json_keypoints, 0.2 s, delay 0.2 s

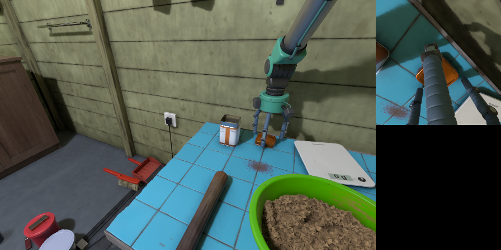R 925 100 16, -1 0 -100, 93 -38 0, 109. Camera 238 291 451, 86 18 -48, 18 -98 -5
{"arm": {"points": [925.7, 100.3, 135.9, 865.5, 124.3, 16.2, 984.7, 76.0, 15.6]}}

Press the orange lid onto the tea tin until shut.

{"arm": {"points": [925.4, 100.6, 131.8, 865.6, 124.4, 11.8, 984.9, 76.6, 11.7]}}
